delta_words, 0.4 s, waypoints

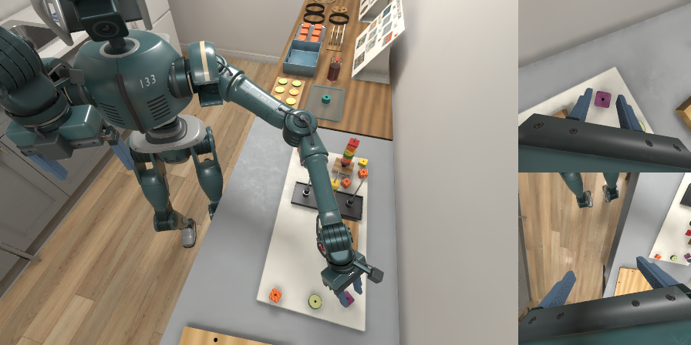R -307 367 275, 0 100 0, 98 0 18, 110. L 235 737 121, 31 84 -45, -82 0 -58, 43. Base. Camera 1659, -1 81 58, 100 1 0

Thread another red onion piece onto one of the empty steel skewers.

R right 0 L left 1 down 33 tipaway 0 B500500500
